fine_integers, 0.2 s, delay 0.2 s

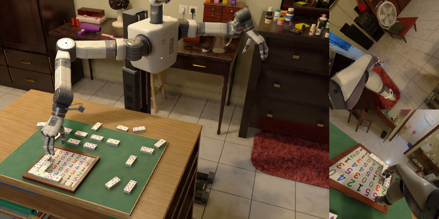R 132 -813 897, 3 -8 -100, 31 -95 8, 69, tips 15 5 125, 24 88 126, 7 89 125, -10 41 66, -22 39 59. L 569 214 1110, 0 0 -100, -100 0 0, 96, tips 15 12 123, 21 -106 124, 4 -106 125, -13 -107 122, -28 -104 102. Base. Camera 1151 -1399 1814, -50 67 -55, 80 60 2
13183,-81278,89672,30252,4785,233,6860,1537,485,12451,2354,8834,12562,671,8855,12489,-1005,4070,6573,-2162,3935,5924,56892,21441,111009,22216,-22210,6,9600,1503,1196,12310,2112,-10564,12424,400,-10618,12530,-1256,-10692,12153,-2815,-10436,10223,0,0,0

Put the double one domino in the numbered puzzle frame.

10670,-72133,87907,30693,4855,37,6854,1548,466,12450,2351,8791,12560,672,8858,12485,-1007,4073,6590,-2140,3964,5907,56925,21409,111005,22216,-22212,8,9600,1501,1195,12310,2112,-10563,12425,400,-10616,12531,-1258,-10692,12153,-2816,-10435,10223,0,6,-1
